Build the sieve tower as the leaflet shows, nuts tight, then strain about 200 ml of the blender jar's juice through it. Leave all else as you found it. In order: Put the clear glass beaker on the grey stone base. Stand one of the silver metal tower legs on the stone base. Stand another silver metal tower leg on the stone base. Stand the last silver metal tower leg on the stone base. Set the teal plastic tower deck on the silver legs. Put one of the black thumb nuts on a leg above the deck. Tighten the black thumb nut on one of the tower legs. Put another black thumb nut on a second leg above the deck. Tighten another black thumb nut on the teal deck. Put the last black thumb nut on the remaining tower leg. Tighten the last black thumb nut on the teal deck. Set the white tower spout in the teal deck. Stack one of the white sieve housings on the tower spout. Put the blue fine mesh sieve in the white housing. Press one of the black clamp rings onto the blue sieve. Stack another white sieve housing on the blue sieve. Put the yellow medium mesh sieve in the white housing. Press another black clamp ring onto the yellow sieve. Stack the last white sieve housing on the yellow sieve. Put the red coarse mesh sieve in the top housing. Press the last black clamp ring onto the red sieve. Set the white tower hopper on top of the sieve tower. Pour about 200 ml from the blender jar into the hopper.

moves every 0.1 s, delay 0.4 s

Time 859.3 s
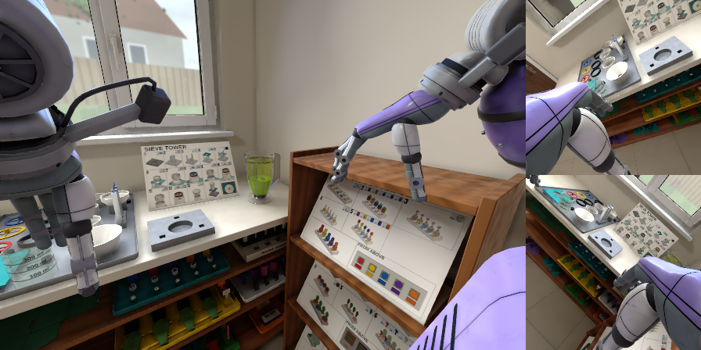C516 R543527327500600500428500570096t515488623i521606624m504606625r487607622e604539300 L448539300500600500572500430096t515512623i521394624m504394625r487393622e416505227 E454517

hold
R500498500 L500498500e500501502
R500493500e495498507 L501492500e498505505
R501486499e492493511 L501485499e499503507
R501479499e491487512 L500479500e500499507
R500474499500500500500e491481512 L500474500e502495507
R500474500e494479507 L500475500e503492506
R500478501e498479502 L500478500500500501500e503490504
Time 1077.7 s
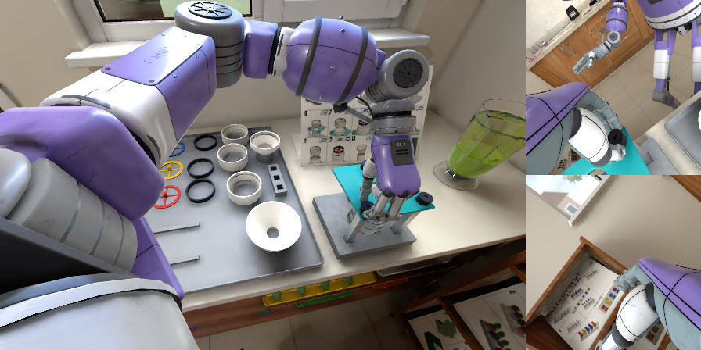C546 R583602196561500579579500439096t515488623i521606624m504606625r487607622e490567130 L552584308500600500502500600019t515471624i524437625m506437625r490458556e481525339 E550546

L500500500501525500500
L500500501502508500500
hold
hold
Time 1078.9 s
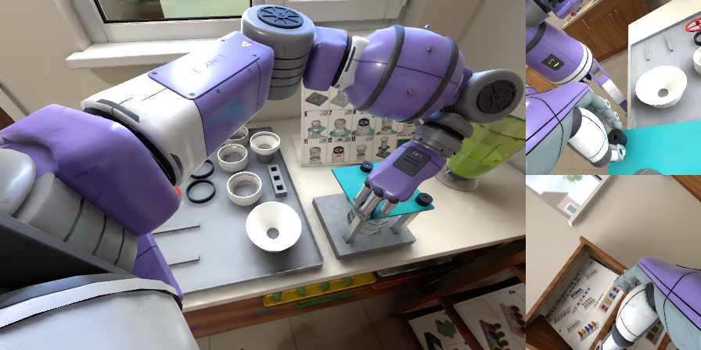C546 R583602196561500579579500439096t515488623i521606624m504606625r487607622e490567130 L552584308500600500581500558020t515471624i524437626m506436626r490457556e504524329 E550546

L500500500500444499500e452497516
L500500499499446499500i500498500m500498500r500500501
L500499500499445499500r500501505e451494509
L500499500499445499500t501500500i500499500r500501505
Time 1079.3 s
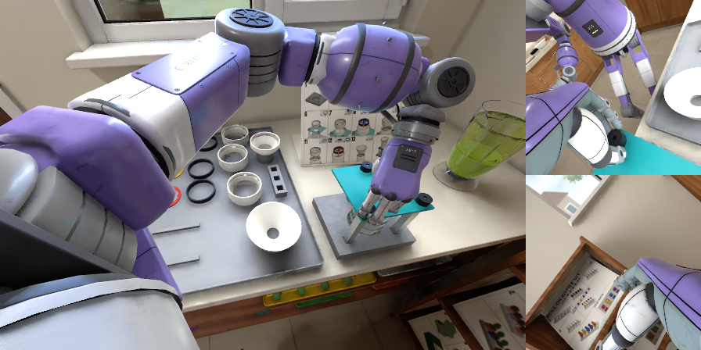C546 R583603196561500579579500439096t515488623i521606624m504606625r487607622e490567130 L552584308500600501534499594025t514474624i524434626m506434626r490458556e495525334 E550546

Re500500500 L499500500499450499500r500501506e463484501
L499499500500456500500r500501505e475474497
L500500500500461500500
L500500499500464500500r500500502e491482496
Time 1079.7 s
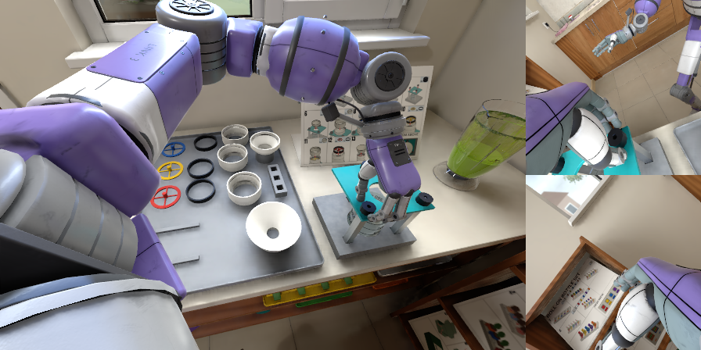C546 R583602196561500579579500439096t515488623i521606624m504606625r487607622e490567130 L552584308500600501455499589029t514476624i524432626m506432626r490459559e475523339 E550546

L499500499500465500500r500500501e493492498
L500499499500465499500
L500500500500464499500
L501500500500462500500
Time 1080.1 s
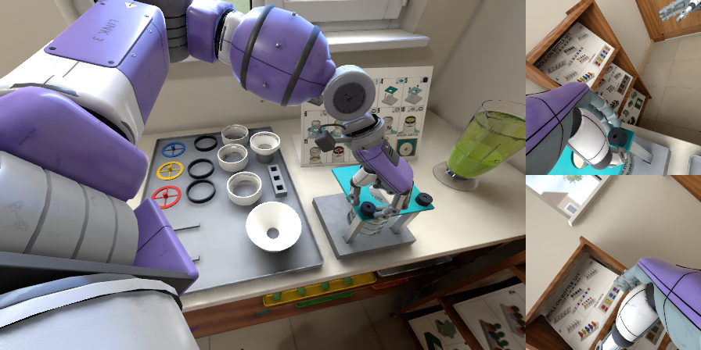C546 R583602196561500579579500439096t515488623i521606624m504606625r487607622e490567130 L551584308499600501411499545029t515476624i524432626m506431626r490460565e463514339 E550546

L501500500500458500500e521500500
L501499500500452499500
L501499500500447499500e548494493
L501500501500445500500
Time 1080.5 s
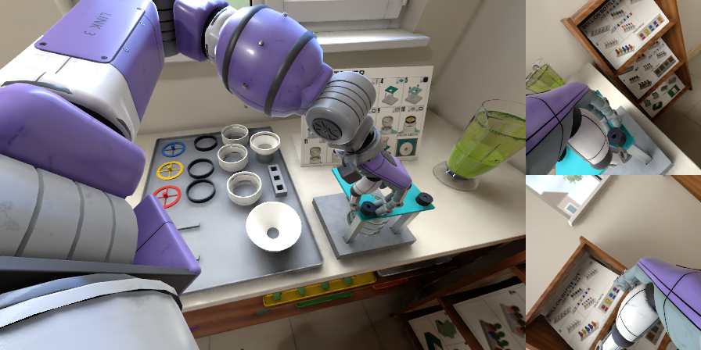C546 R583602196561500579579500439096t515488623i521606624m504606625r487607622e490567130 L551584308499600500400499495029t515476624i524432626m506431626r490460566e462512338 E550546

L501500501500444500500e557496485
L500501500500444501500
L500500499501448501500e547502482
L500500499501468501500
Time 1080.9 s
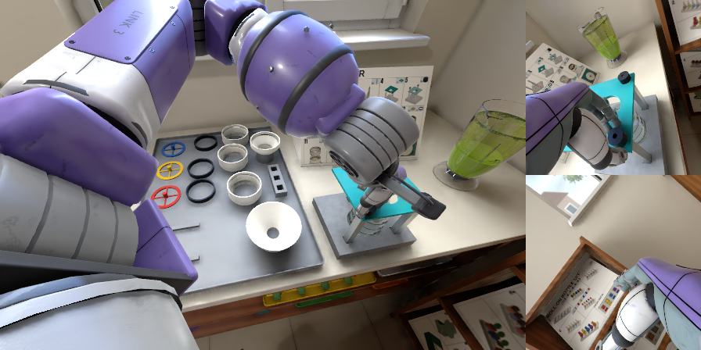C546 R583602196561500579579500439096t515488623i521606624m504606625r487607622e490567130 L552584308501600500428500431029t515476624i524432626m506431626r490460566e475512338 E550546

L500500499500488501500
hold
hold
Lt500497500i500504500m500504500
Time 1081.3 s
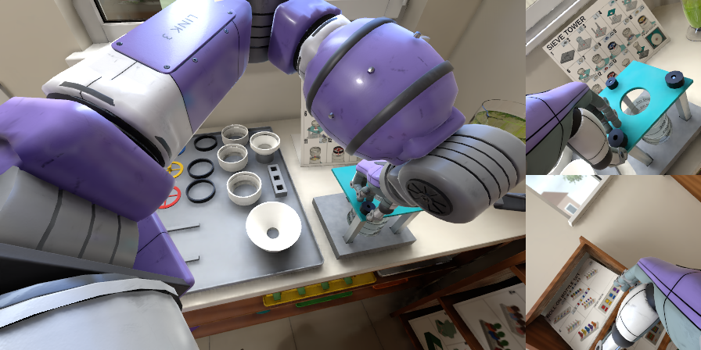C546 R583602196561500579579500439096t515488623i521606624m504606625r487607622e490567130 L552584308501600500496500400029t515476624i524432626m506431626r490460566e496512331 E550546

L500500500500501500500t500495500i500506500m500506500
L500500501500502500500i500506500m500506500
L500500501500502500500t500496500i499506500m500506500
L500500500500502500500t500497499i499502499m500502499
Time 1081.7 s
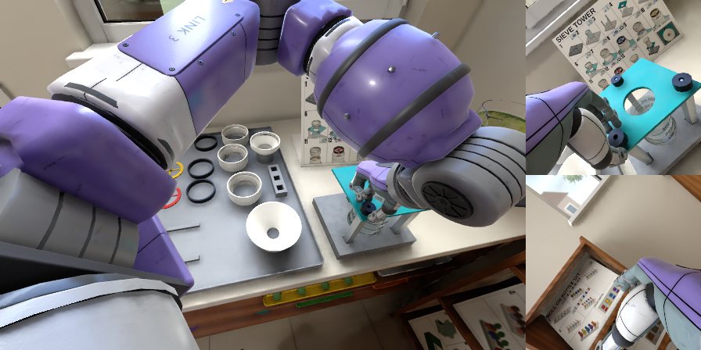C546 R583602196561500579579500439096t515488623i521606624m504606625r487607622e490567130 L552584308500600500501500400029t515475624i524432626m506432626r490460566e499512330 E550546

L500500500500505500500t500492498i499503498m500502498r500500499
L500501500500523500500t501487496i499505498m500504497r500500497
L500500500500543500500e464495514
L499500500500553500500m500505498r500500497
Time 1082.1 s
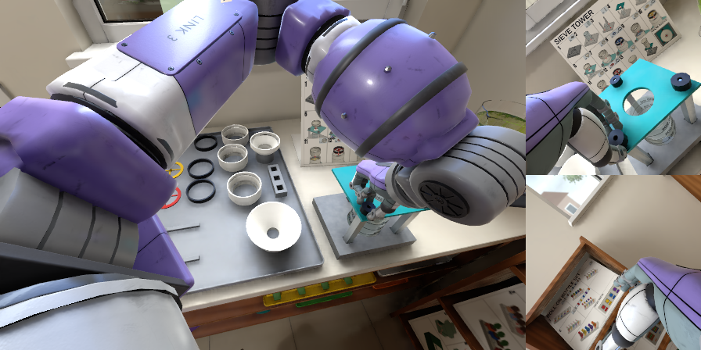C546 R583602196561500579579500439096t515488623i521606624m504606625r487607622e490567130 L552584308500600500498500400021t515473625i524437626m506437626r490460566e499512330 E550546

L500500500500554500500i499507498r500500497e447503515
L500500500500554500500
L500500500499554500500t499490497r500500497e449504507
L499500500499549500500
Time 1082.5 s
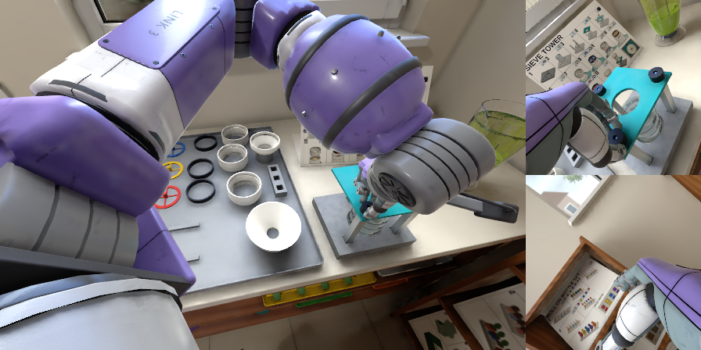C546 R583602196561500579579500439096t515488623i521606624m504606625r487607622e490567130 L552584308500600500456500410020t516471624i524436626m506437625r490460563e491511333 E550546

L499500500499542499500r500499497e475495499
L500500500499539499500
L500500501499536500500
L500500501500532500500t499490498r500499499e497507502
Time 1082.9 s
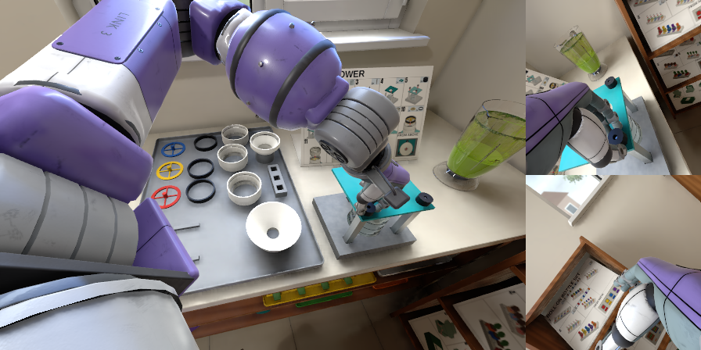C546 R583602196561500579579500439096t515488623i521606624m504606625r487607622e490567129 L551584308499600501405499469019t516471624i524436625m506437625r490460559e469512338 E550546

L501500501500532500500
L500500501500535500500
L500500500500539500500t499489497r499499499
L500500499500542500500
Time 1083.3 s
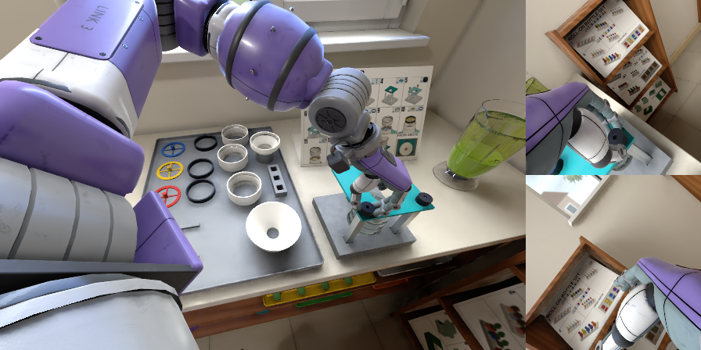C546 R583602196561500579579500439096t515488623i521606624m504606625r487607622e490567130 L551584308500600500403500524019t516471624i524437625m506437625r490459557e462510338 E550546

L500500499500548500500e532514500
L500500499500553500500
L501500500500554500500
L500500500500556500500e548507490
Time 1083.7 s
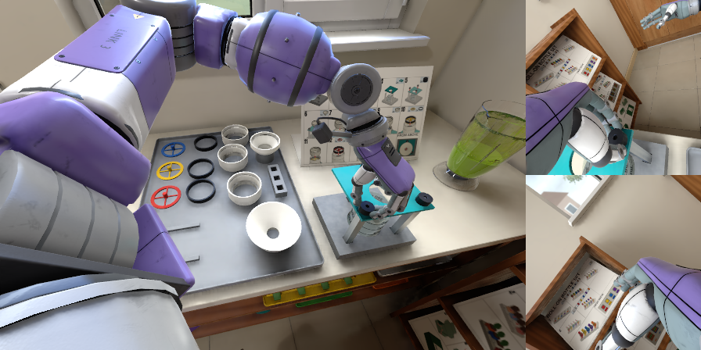C546 R583602196561500579579500439096t515488623i521606624m504606625r487607622e490567130 L551584308500600500428499570019t516471624i524437625m506437625r490458556e465518340 E550546

L500500500500555500500
L500500500501555500500e547498483
L500500500501555500500
L500500500502550500500
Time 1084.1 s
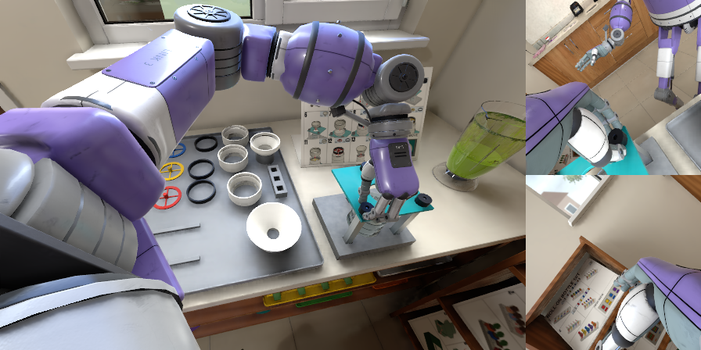C546 R583603196561500579579500439096t515488623i521606624m504606625r487607622e490568130 L552585308500600500497500600019t516471624i524437625m506437625r489457556e480525339 E550546

L500500501502530500500
hold
L500500501501502500500
Le501496499
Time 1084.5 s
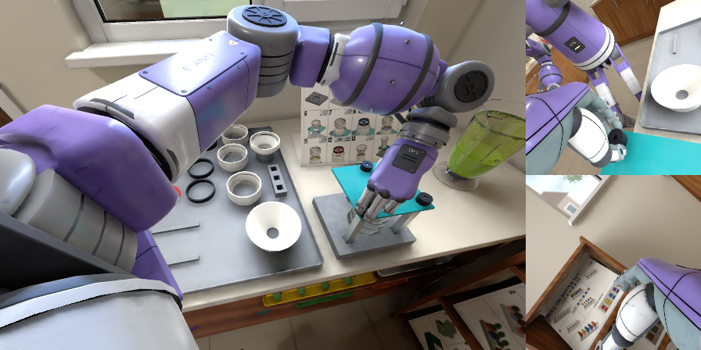C546 R583602196561500579579500439096t515488623i521606624m504606625r487607622e490567130 L551584308500600499570501571019t516471624i524437625m506437625r489457556e499524332 E550546

hold
hold
L500500500500499500500t499492498i500504499m500503499
L500500500500495500500t500498500i500501500m500501500
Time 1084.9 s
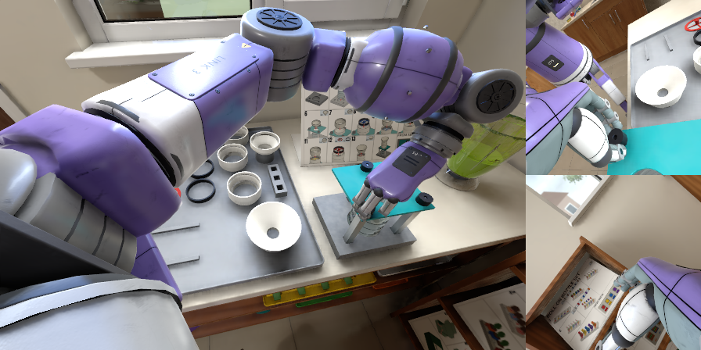C546 R583602196561500579579500439096t515488623i521606624m504606625r487607622e490567130 L552584308500600500582500558019t515471624i524437625m506437625r489457556e504525330 E550546

L499500500500476500500t500501500i500499500m500499500
L499500500500456500500t500501500i500499500m500499500e471502515
L499500501500447500500t500501500i500498500m500498500
L500500501500444500500t501502500i500497500m500498500e455498517
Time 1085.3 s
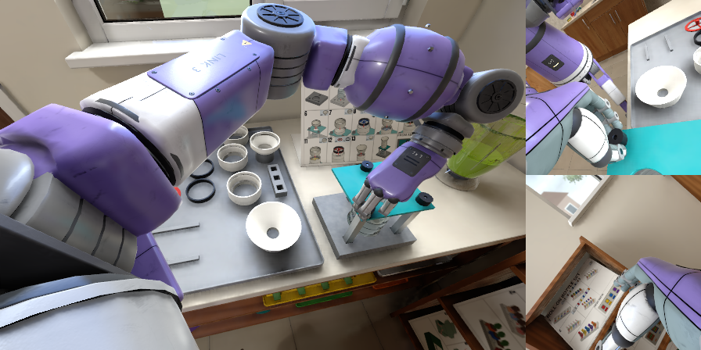C546 R583602196561500579579500439096t515488623i521606624m504606625r487607622e490567130 L552584308500600500581500559020t515471624i524437625m506437625r489457556e504524329 E550546

L500500500499445499500m500497500
L500499500499444499500e449494512
L500500500500445500500i500498500m500498500r500501503
L499499500500445500500t499500500r500501505e457487504
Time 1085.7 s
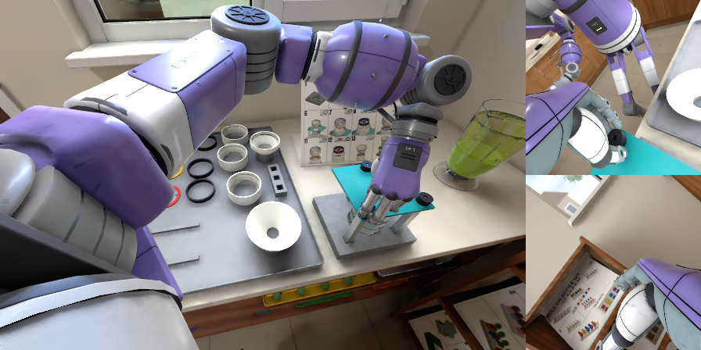C546 R583602196561500579579500439096t515488623i521606624m504606625r487607622e490567129 L551584308500600501531499595024t515473624i524435626m506435625r489457556e494525334 E550546

Re500499499 L500499500499451499500m500499500r500501506e465481500
L500500500500457499500r501501506
L500501499500461499500r501501505e486475495
L500499499500465499500e492479495
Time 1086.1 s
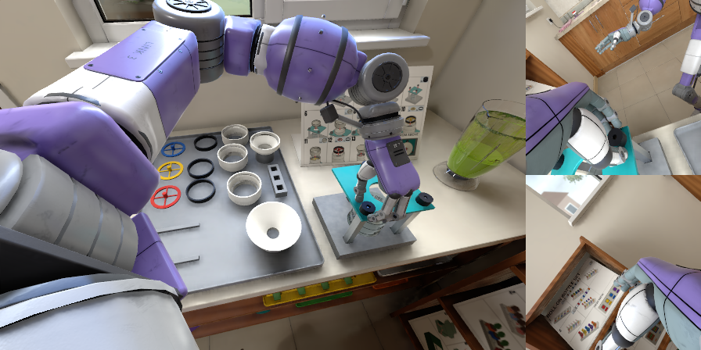C546 R583602196561500579579500439096t515488623i521606624m504606625r487607622e490567130 L551584308499600501452498587028t516475624i524432626m506432625r489458557e474522340 E550546

L499499499499467500500r500501502e495489497
L499500500499467500500
L500500500500464500500
L501500500500461500500
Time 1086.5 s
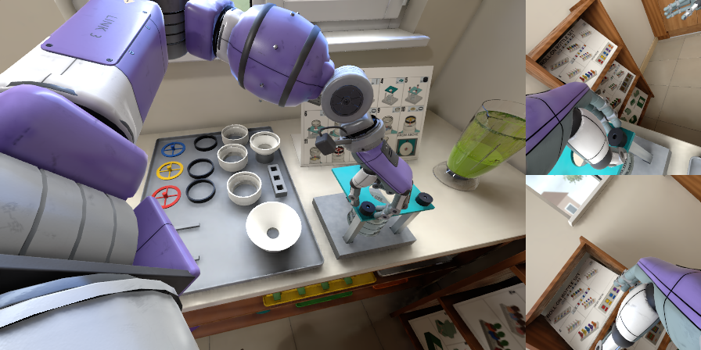C546 R583602196561500579579500439096t515488623i521606624m504606625r487607622e490567129 L551584308500600501409500542029t515475624i524431626m506431625r490459565e463513339 E550546

L502499500500457499500
L501499501500453499500e534498497
L501499501500448500500
L501500500501445500500e556494489
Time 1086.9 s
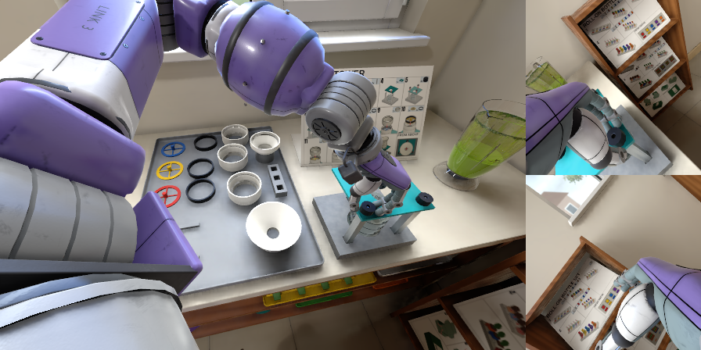C546 R583602196561500579579500439096t515488623i521606624m504606625r487607622e490567129 L551584308499600500400499493029t515475624i524431626m506431625r490460566e463510338 E550546

L500500499501444500500
L500500499500445501500e553499482
L500500500500450501500
L500500499500468501500
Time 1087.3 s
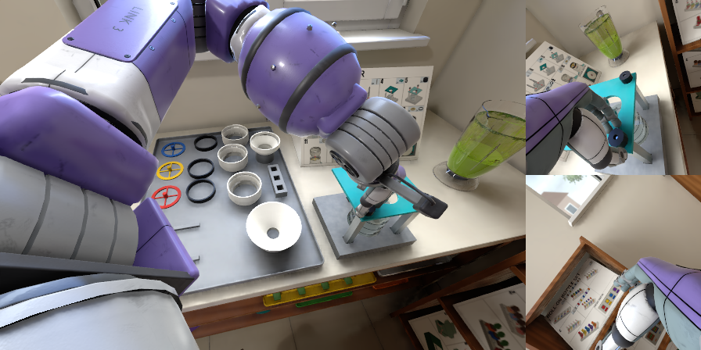C546 R583602196561500579579500439096t515488623i521606624m504606625r487607622e490567130 L551584308500600499430500429029t515475624i524431626m506431625r490460566e476510337 E550546

hold
hold
hold
Lt500496500i499504500m500504500
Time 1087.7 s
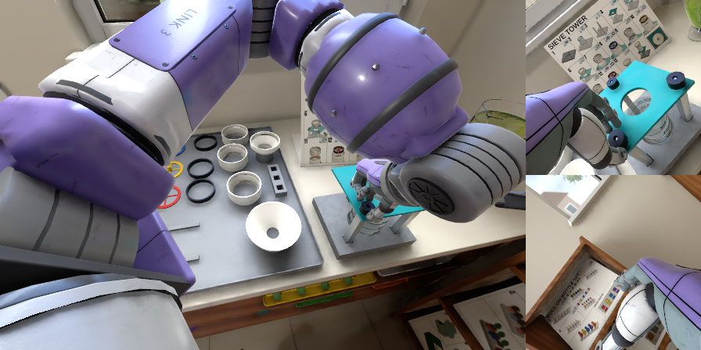C546 R583602196561500579579500439096t515488623i521606624m504606625r487607622e490567130 L551583308501600500497500400029t515475624i524431626m506431625r490460566e497510331 E550546

L500501500500501500500t500495500i499506500m500505500
L500500501500502500500t500495500m500505500
L500500501500502500500t500495500i500506500m500505500
L500500500500502500500t500500499i500501500m500506500
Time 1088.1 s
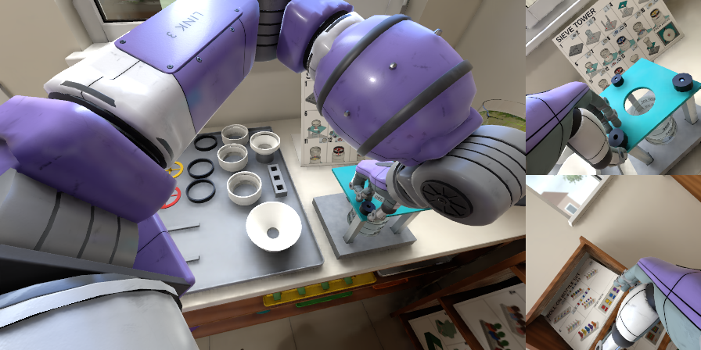C546 R583602196561500579579500439096t515488623i521606624m504606625r487607622e490567129 L551583308500600500500500400029t515475624i524431626m506431625r490460566e499511330 E550546

L500500500500505500500t500495499i500503499m500502499
L500501500500523500500t501490497i499504498m500503498r500499498
L500501500500543500500m500502498r500500497e466497513
L499500500500554500500r500500497
